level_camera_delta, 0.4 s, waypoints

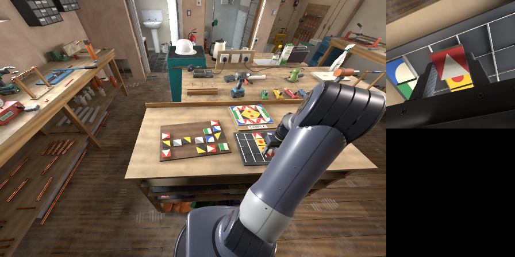R 415 611 404, 0 100 0, -100 0 2, 47. Base. Camera 674, 0 72 69, 100 0 0

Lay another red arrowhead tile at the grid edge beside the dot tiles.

R504511497500493500494 B500500500
